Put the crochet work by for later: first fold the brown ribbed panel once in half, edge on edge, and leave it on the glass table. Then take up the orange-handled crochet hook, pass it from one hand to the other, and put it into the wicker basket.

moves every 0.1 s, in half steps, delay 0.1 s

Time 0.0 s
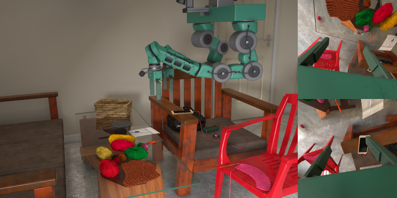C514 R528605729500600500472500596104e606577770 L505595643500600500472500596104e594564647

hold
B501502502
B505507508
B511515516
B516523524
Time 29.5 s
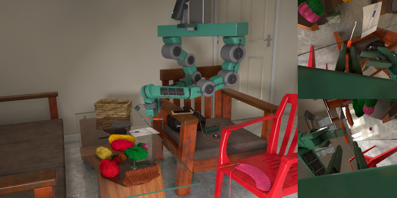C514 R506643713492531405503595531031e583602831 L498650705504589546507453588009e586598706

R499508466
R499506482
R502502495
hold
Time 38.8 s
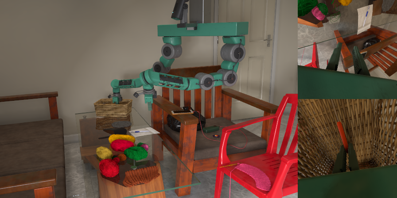C514 R424687891500600500522500597008e495601834 L498627696504588547507453588031e582586702

R499524503
R499510503
R500504500
hold
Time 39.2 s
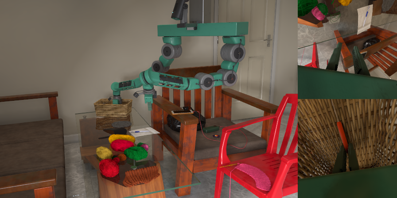C514 R424693892500600500522500597008e493599835 L498627697504588547507453588031e582586702

hold
R502500499500500500518
R503498501500502500500
R503484501
R500466500
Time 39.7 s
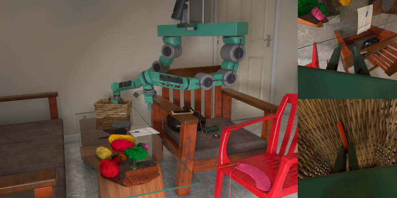C514 R424693892500600500523500597008e494599835 L498627696504588547507453588031e582586702

R500444500
R500426500
R500408500
R500398500
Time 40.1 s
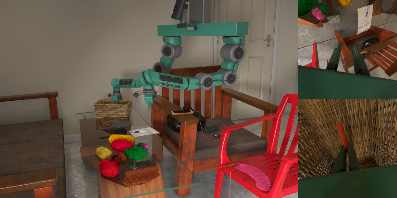C514 R424682892500600500523500597009e496602833 L498627696504588547507453588031e582586702

R498392501
R498394501
R500406500
R500424500
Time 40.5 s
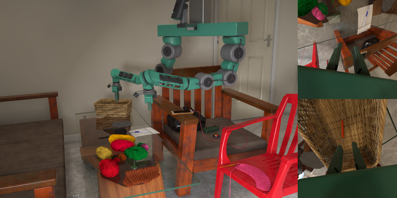C514 R424660892499600501523500597027e498600832 L498627696504588547507453588031e582586702

R500446500
R500462500
hold
R500494500
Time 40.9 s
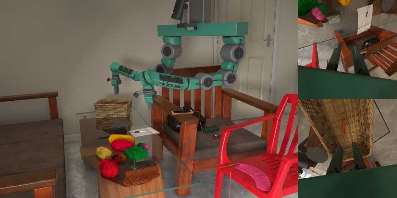C514 R424648892500600500523500597027e497597832 L498627697504588547507453588031e582586702

hold
hold
hold
hold
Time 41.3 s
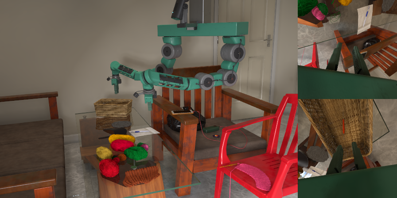C514 R424647892500600500523500597027e497597832 L498627696504588547507453588031e582586702

hold
hold
hold
hold
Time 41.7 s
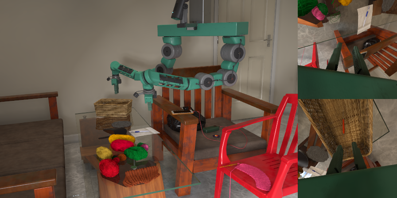C514 R424647892500600500523500597027e497597832 L498627696504588547507453588031e582586702

hold
hold
hold
hold
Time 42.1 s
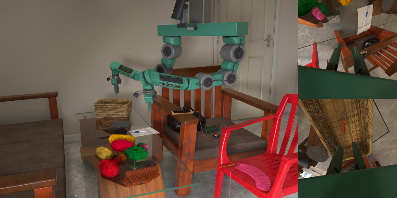C514 R424647892500600500523500597027e497597832 L498627696504588547507453588031e582586702

done
